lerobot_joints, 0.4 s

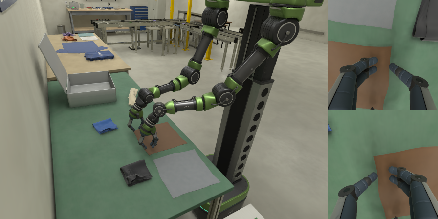R joints -6 17 68 -7 -48 -168, 627 -169 40, -4 0 -100, -100 4 4, 24, tips 0 -21 146, 12 20 147, -12 20 147. L joints -23 25 56 -19 -48 -148, 628 12 40, -5 0 -100, 100 0 -5, 24, tips 0 21 145, 12 -20 147, -12 -20 147. Torso joints 738. Base. Camera 1000 828 817, -42 -75 -51, -88 47 4
{"right_j1.pos": -6.5, "right_j2.pos": 17.3, "right_j3.pos": 68.0, "right_j4.pos": -7.2, "right_j5.pos": -48.0, "right_j6.pos": -168.3, "right_grip.pos": 19, "right_thumb_x.pos": 0.0, "right_thumb_y.pos": -21.3, "right_thumb_z.pos": 145.6, "right_index_x.pos": 11.5, "right_index_y.pos": 20.0, "right_index_z.pos": 146.8, "right_middle_x.pos": -11.5, "right_middle_y.pos": 20.3, "right_middle_z.pos": 146.9, "left_j1.pos": -23.4, "left_j2.pos": 25.4, "left_j3.pos": 55.9, "left_j4.pos": -19.1, "left_j5.pos": -47.7, "left_j6.pos": -148.1, "left_grip.pos": 19, "left_thumb_x.pos": 0.0, "left_thumb_y.pos": 21.3, "left_thumb_z.pos": 145.5, "left_index_x.pos": 11.5, "left_index_y.pos": -20.3, "left_index_z.pos": 146.9, "left_middle_x.pos": -11.5, "left_middle_y.pos": -20.3, "left_middle_z.pos": 146.9, "t1.pos": 737.8, "forward.pos": 0.0, "left.pos": 0.0, "turn_left.pos": 0.0}

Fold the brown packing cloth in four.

{"right_j1.pos": -6.5, "right_j2.pos": 18.3, "right_j3.pos": 63.2, "right_j4.pos": -7.6, "right_j5.pos": -44.2, "right_j6.pos": -167.7, "right_grip.pos": 19, "right_thumb_x.pos": 0.0, "right_thumb_y.pos": -21.4, "right_thumb_z.pos": 145.5, "right_index_x.pos": 11.5, "right_index_y.pos": 20.1, "right_index_z.pos": 146.7, "right_middle_x.pos": -11.5, "right_middle_y.pos": 20.0, "right_middle_z.pos": 146.8, "left_j1.pos": -23.4, "left_j2.pos": 26.9, "left_j3.pos": 49.9, "left_j4.pos": -20.3, "left_j5.pos": -43.3, "left_j6.pos": -146.4, "left_grip.pos": 19, "left_thumb_x.pos": 0.0, "left_thumb_y.pos": 21.4, "left_thumb_z.pos": 145.4, "left_index_x.pos": 11.5, "left_index_y.pos": -19.8, "left_index_z.pos": 146.8, "left_middle_x.pos": -11.5, "left_middle_y.pos": -20.1, "left_middle_z.pos": 146.9, "t1.pos": 737.8, "forward.pos": 0.1, "left.pos": 0.0, "turn_left.pos": 0.0}
